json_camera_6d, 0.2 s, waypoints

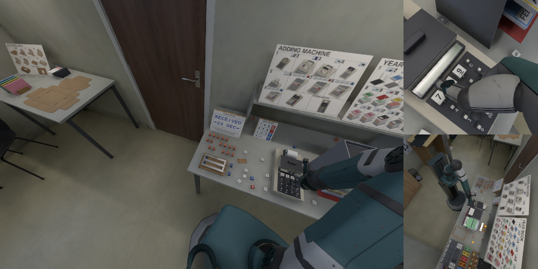R 482 259 758, -41 18 89, 83 48 28, 0, tips 64 45 113, 22 58 125, 6 38 105. Base. Camera 851, 0 -59 -81
{"arm": {"position": [0.482, 0.259, 0.758], "rotation": [0.382, -0.857, 0.346, 0.829, 0.483, 0.283], "gripper": 0.000, "thumb": [0.064, 0.045, 0.113], "index": [0.022, 0.058, 0.125], "middle": [0.006, 0.038, 0.105]}, "base": [0.000, 0.000, 0.000]}

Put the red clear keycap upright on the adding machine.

{"arm": {"position": [0.427, 0.274, 0.754], "rotation": [0.298, -0.840, 0.453, 0.812, 0.472, 0.342], "gripper": 0.000, "thumb": [0.064, 0.044, 0.113], "index": [0.021, 0.049, 0.121], "middle": [0.006, 0.038, 0.105]}, "base": [0.000, 0.000, 0.000]}
